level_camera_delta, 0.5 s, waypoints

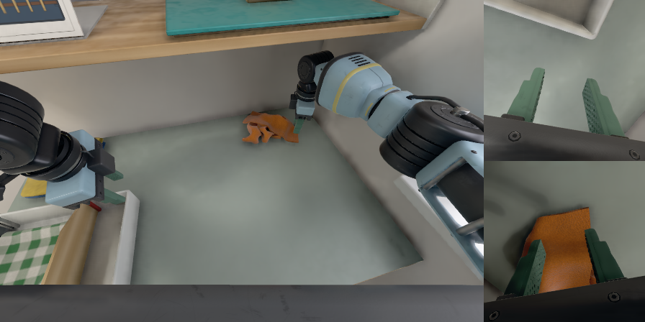R 197 437 505, 1 100 6, -17 6 -98, 44. L -257 328 188, 0 98 21, -34 -20 92, 43. Base. Head 0 52. Camera 1277, 0 79 61, 100 0 0

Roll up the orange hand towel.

R494541500501499499500 L500500500 B500500500 E502500
